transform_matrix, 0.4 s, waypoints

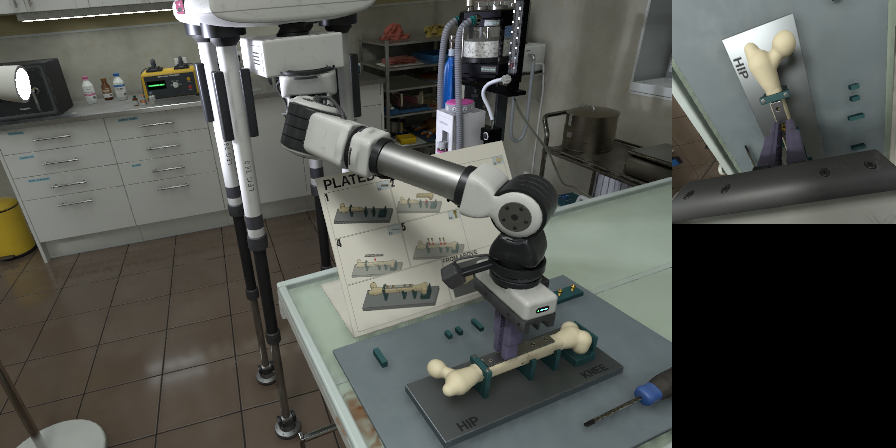R 902 6 91, 0 0 -100, -99 15 0, 8. Base. Camera 1256 -398 552, -82 35 -45, 43 90 -7
matrix: -0.147 -0.989 -0.004 0.902 -0.989 0.147 0.002 0.006 -0.002 0.004 -1.000 0.091; gripper: 0.008
base: 0.000 0.000 0.000

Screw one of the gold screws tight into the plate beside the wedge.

matrix: -0.606 -0.795 -0.003 0.903 -0.795 0.606 -0.005 0.005 0.006 -0.001 -1.000 0.091; gripper: 0.023
